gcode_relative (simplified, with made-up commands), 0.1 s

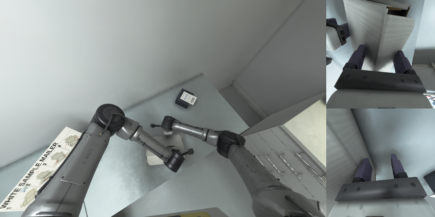R 419 -58 63, 1 0 -100, 100 -1 1, 50. L 251 -56 164, 19 0 -98, -98 1 -19, 73. Base. Head -6 66. Camera 219 -6 913, 40 -4 -91, -11 -99 0

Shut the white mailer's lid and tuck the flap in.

T1 G91 G1 X0.0 Y0.0 Z0.0 A0.0 B0.0 C0.0 S49.9
T2 G91 G1 X1.2 Y0.0 Z-1.1 A0.0 B-1.4 C0.0 S63.3
